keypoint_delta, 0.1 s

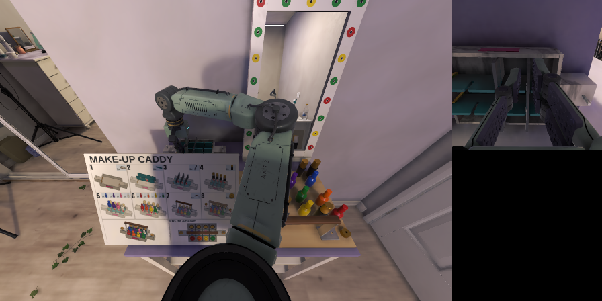R -193 475 494, 0 100 0, -100 0 0, 15. Base. Camera 554, 0 70 72, 100 0 0

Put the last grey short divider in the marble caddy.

R529481486500500504500500496 B500500500
